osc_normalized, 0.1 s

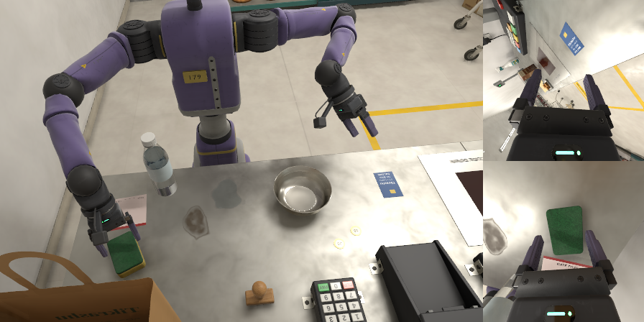R 495 -219 70, 34 16 -93, 42 -91 0, 68. L 282 401 141, 51 49 -71, -69 -26 -68, 68. Camera 869 67 766, -64 2 -76, 8 100 -5

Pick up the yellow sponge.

[0.003, -0.006, -0.053, 0.000, 0.000, 0.000, -0.99, 0.000, 0.000, 0.000, 0.000, 0.000, 0.000, -1.00]
